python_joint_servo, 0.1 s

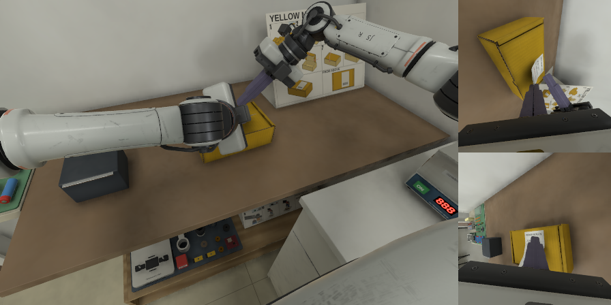R joints 86 54 -81 71 -63 71 -149, 604 -265 104, 25 58 -78, -24 -74 -62, 0. L joints 93 -2 -100 90 -141 50 11, 527 -231 112, 61 -57 -55, 68 1 73, 0. Torso joints 289. Base. Camera 143 -31 438, 63 -27 -73, -39 -92 0
right.servo_j([1.500, 0.939, -1.411, 1.233, -1.108, 1.232, -2.595])
right.gripper.move(0.000)
left.servo_j([1.617, -0.028, -1.737, 1.578, -2.465, 0.878, 0.194])
left.gripper.move(0.000)
torso.move(0.289)
base.move(0.000, 0.000, 0.000)

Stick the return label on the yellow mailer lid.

right.servo_j([1.465, 0.928, -1.433, 1.292, -1.126, 1.151, -2.557])
left.servo_j([1.563, -0.035, -1.772, 1.591, -2.592, 0.893, 0.251])
torso.move(0.296)
